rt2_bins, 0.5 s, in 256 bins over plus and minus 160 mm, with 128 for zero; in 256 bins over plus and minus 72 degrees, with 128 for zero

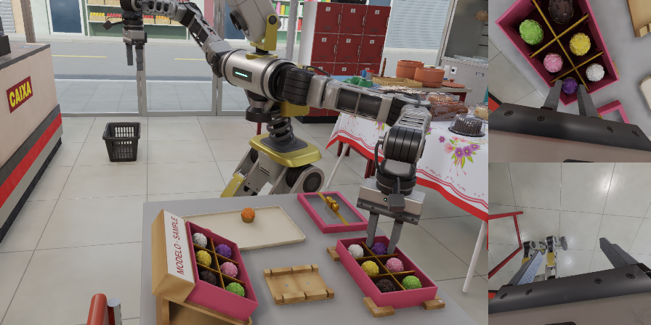R 352 -354 241, 0 0 -100, 0 -100 0, 110. L 168 659 37, 0 0 -100, 46 -89 0, 30. Camera 748 1056 455, -49 -78 -38, -86 51 6

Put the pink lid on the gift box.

0 128 128 128 128 128 128 0 127 123 146 128 128 130 185
